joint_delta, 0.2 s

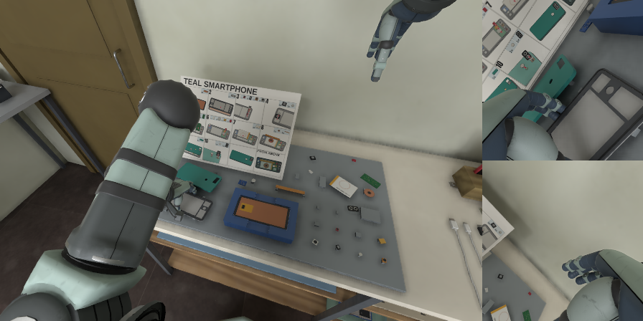R joints 148 -8 46 45 69 -48 -38, 571 -45 473, 0 -1 -100, 100 2 0, 81, tips 13 -10 103, 18 89 104, 3 90 105, -11 90 102. L joints 114 1 -46 128 -62 37 -37, 404 337 29, 1 1 -100, -100 3 -1, 71, tips 13 2 105, 20 -81 105, 5 -82 105, -9 -34 49. Torso joints 759. Base. Head 22 48. Camera 129 32 640, 62 25 -74, 37 -93 0

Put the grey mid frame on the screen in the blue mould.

R506620612668493619507500 L519503489505479466458485t500488501i500508501m500505500r500499499 B500500500
